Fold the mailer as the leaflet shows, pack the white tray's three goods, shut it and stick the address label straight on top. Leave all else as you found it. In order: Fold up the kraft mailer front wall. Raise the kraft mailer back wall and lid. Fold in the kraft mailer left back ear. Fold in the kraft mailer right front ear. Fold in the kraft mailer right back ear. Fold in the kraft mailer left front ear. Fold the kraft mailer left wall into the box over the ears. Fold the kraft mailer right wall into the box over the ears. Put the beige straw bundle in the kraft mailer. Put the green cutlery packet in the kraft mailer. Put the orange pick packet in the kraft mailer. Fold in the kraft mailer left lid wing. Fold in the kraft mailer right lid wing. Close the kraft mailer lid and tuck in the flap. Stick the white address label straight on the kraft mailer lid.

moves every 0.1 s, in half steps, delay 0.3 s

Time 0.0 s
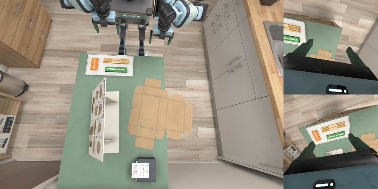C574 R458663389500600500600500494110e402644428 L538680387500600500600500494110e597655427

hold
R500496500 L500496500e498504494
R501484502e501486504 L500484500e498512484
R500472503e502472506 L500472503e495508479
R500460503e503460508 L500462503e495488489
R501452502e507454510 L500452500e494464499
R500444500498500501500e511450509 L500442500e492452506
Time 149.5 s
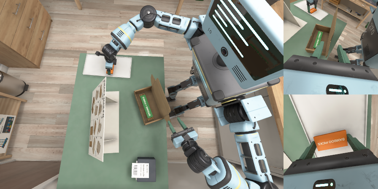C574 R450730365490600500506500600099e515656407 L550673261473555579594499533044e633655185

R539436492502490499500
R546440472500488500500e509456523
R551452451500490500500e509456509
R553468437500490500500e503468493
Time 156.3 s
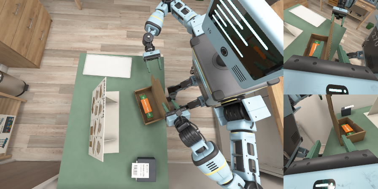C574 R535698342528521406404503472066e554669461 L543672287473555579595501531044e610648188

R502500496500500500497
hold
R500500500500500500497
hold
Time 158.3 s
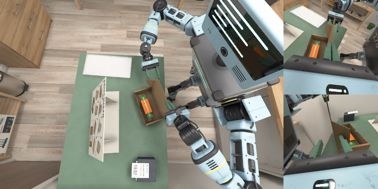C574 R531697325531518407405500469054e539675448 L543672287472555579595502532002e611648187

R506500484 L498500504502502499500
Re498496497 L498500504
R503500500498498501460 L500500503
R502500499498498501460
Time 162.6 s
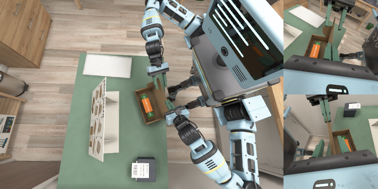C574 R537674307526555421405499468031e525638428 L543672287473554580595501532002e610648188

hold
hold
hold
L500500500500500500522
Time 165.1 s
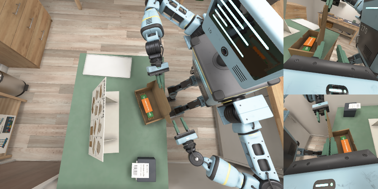C574 R537674307526555421405499468002e525638428 L559696265469517593595500532049e645660187

L452500549
L461498565
L474498556
L487498529
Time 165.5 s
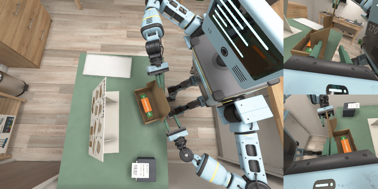C574 R536674307525555420405499469002e525637428 L549697271468517593595500532054e630662185

hold
hold
L503498500500502500460
L501500502500500500460
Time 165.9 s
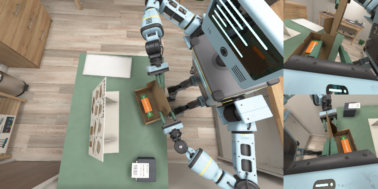C574 R537674307526555421405499468002e525638428 L545697278468517593595500532054e622663185

L501500502500500500460
L501500502500502500460
hold
R497500500498502501500 L503500500500500500500
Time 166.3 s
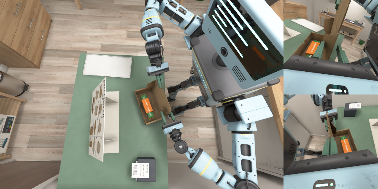C574 R537674307527555421406499467002e525638427 L545697278468517593595500532026e622663185

L503500500
hold
hold
hold
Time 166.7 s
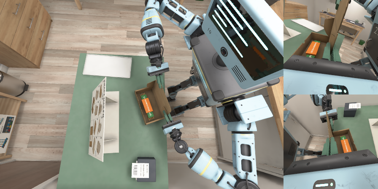C574 R537674307527555421405499468002e525638428 L545697278468517593594500533006e622663185

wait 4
L503500500500504500528
hold
L500500500
hold
L503500488
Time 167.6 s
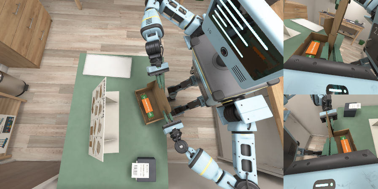C574 R537674307527555421405499468002e525638428 L545697278469517593595500532029e622663185

L512500462
L516502444497500500536
L511504440493500497500
L501510447485500496500
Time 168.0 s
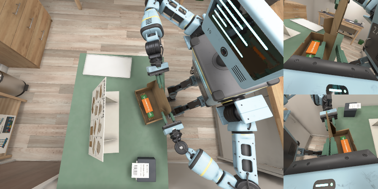C574 R537674307527555421405499467002e525638428 L547697273469518593595500531034e626662185

L492516461474500491500
L484518474467500489500
L478520484465500488500
L478520486465500488500
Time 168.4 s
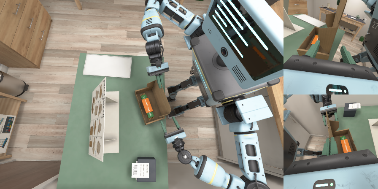C574 R537674307526555420405499468002e525638428 L547699263470529591595500532070e632661185

L476520488465500488500e463476500
L476520488465500488500
L478520486463500487500
L477522492465500488500
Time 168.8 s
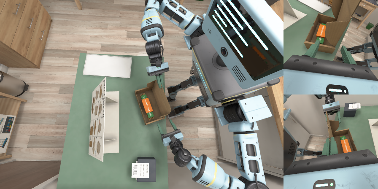C574 R537674307526555420405499468002e525638428 L542703260474555579595500532070e625657185

L477526502469500491500
L481530514477500492500
L483530524
L489522523
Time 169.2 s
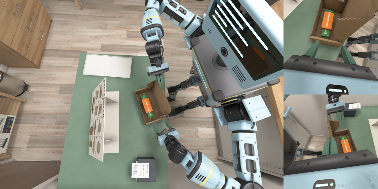C574 R537674307526555420405499468002e525638428 L537708258479575562595500532070e614651187

hold
L501502502
hold
hold
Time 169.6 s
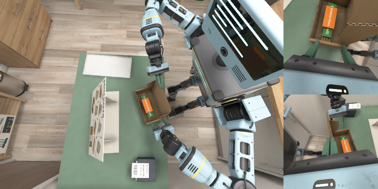C574 R537674307526555420405499468002e525638428 L535713262481579559595500532070e607651188

L500510503
R498500501500500497500 L498522504
R494502499503500488500 L498526504497500500500e490502503
R488502497508500477500 L500524503e488498504
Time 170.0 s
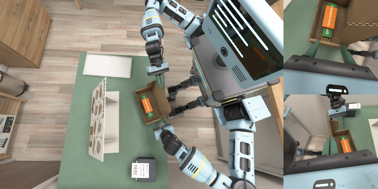C574 R537674307526555420405499468002e525638428 L535714263480578559595500532070e607651188

R485504496509500471500 L500522500
R483504497509500469500 L500522500
R483504497509500469500
R484506499509500469500
